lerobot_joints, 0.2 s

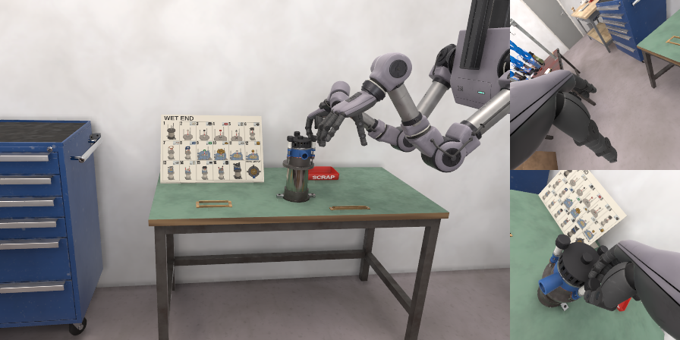R joints 23 -6 99 -37 -98 45, 531 -322 288, 0 0 -100, 54 -84 0, 22, tips 15 29 124, 22 65 125, 5 66 126, -12 43 56, -28 39 51. L joints 39 3 105 3 -107 1, 590 285 413, 0 0 -100, -100 0 0, 96, tips 15 12 123, 26 -105 124, 5 -106 125, -16 -106 122, -40 -102 103. Torso joints 518. Base. Camera 900 1314 653, -7 -95 -30, -100 6 4
{"right_j1.pos": 23.1, "right_j2.pos": -6.2, "right_j3.pos": 99.0, "right_j4.pos": -37.3, "right_j5.pos": -98.2, "right_j6.pos": 45.4, "right_grip.pos": 23, "right_thumb_x.pos": 15.2, "right_thumb_y.pos": 28.7, "right_thumb_z.pos": 124.3, "right_index_x.pos": 22.1, "right_index_y.pos": 65.1, "right_index_z.pos": 125.2, "right_middle_x.pos": 5.0, "right_middle_y.pos": 65.6, "right_middle_z.pos": 125.6, "right_ring_x.pos": -11.8, "right_ring_y.pos": 42.6, "right_ring_z.pos": 55.7, "right_little_x.pos": -27.6, "right_little_y.pos": 39.4, "right_little_z.pos": 51.4, "left_j1.pos": 39.2, "left_j2.pos": 2.9, "left_j3.pos": 105.3, "left_j4.pos": 3.0, "left_j5.pos": -107.5, "left_j6.pos": 0.8, "left_grip.pos": 100, "left_thumb_x.pos": 15.0, "left_thumb_y.pos": 12.0, "left_thumb_z.pos": 123.1, "left_index_x.pos": 25.9, "left_index_y.pos": -105.5, "left_index_z.pos": 124.4, "left_middle_x.pos": 5.0, "left_middle_y.pos": -106.2, "left_middle_z.pos": 125.3, "left_ring_x.pos": -16.1, "left_ring_y.pos": -106.3, "left_ring_z.pos": 121.7, "left_little_x.pos": -39.7, "left_little_y.pos": -102.0, "left_little_z.pos": 103.2, "t1.pos": 518.1, "forward.pos": 0.0, "left.pos": 0.0, "turn_left.pos": 0.0}

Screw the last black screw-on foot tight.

{"right_j1.pos": 19.6, "right_j2.pos": -1.7, "right_j3.pos": 106.7, "right_j4.pos": -22.8, "right_j5.pos": -94.5, "right_j6.pos": 28.0, "right_grip.pos": 24, "right_thumb_x.pos": 14.7, "right_thumb_y.pos": 28.9, "right_thumb_z.pos": 123.9, "right_index_x.pos": 22.1, "right_index_y.pos": 66.0, "right_index_z.pos": 125.2, "right_middle_x.pos": 5.0, "right_middle_y.pos": 66.5, "right_middle_z.pos": 125.6, "right_ring_x.pos": -11.6, "right_ring_y.pos": 42.3, "right_ring_z.pos": 56.1, "right_little_x.pos": -27.6, "right_little_y.pos": 39.4, "right_little_z.pos": 51.3, "left_j1.pos": 39.1, "left_j2.pos": 2.8, "left_j3.pos": 105.3, "left_j4.pos": 3.0, "left_j5.pos": -107.5, "left_j6.pos": 0.8, "left_grip.pos": 100, "left_thumb_x.pos": 15.0, "left_thumb_y.pos": 12.0, "left_thumb_z.pos": 123.1, "left_index_x.pos": 25.9, "left_index_y.pos": -105.4, "left_index_z.pos": 124.4, "left_middle_x.pos": 5.0, "left_middle_y.pos": -106.2, "left_middle_z.pos": 125.3, "left_ring_x.pos": -16.1, "left_ring_y.pos": -106.3, "left_ring_z.pos": 121.7, "left_little_x.pos": -39.7, "left_little_y.pos": -102.0, "left_little_z.pos": 103.2, "t1.pos": 518.1, "forward.pos": 0.0, "left.pos": 0.1, "turn_left.pos": 0.0}
